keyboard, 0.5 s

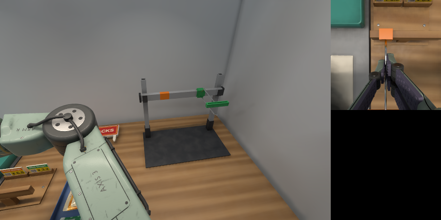R -543 448 183, -5 96 28, 98 0 18, 2. Base. Head 9 33. Camera 1348, 0 55 84, 100 0 0

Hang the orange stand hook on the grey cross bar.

> r17 x2
